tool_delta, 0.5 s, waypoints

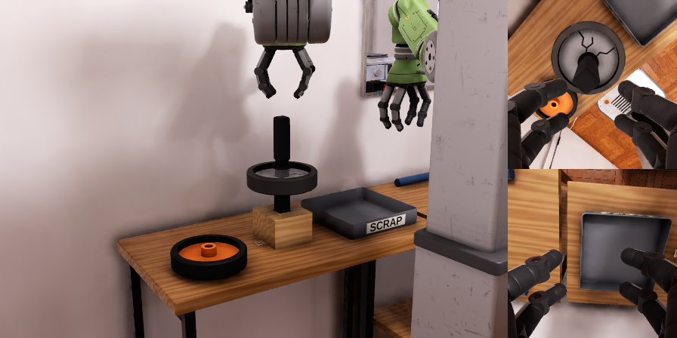R 353 293 1418, 0 100 0, -82 0 -58, 53, tips 18 -35 146, 18 34 146, -18 34 146, -18 -34 146. L 64 196 1312, 0 100 0, 97 0 -25, 46, tips 18 31 147, 18 -31 147, -18 -31 147, -18 31 147. Base. Camera 1274, 0 27 96, 100 2 0

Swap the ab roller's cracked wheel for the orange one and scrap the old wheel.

R501497501500500500501i500501500m500501500r500499500 L502503500501500500501t500500500i500500500m500500500r500501500 B499499500
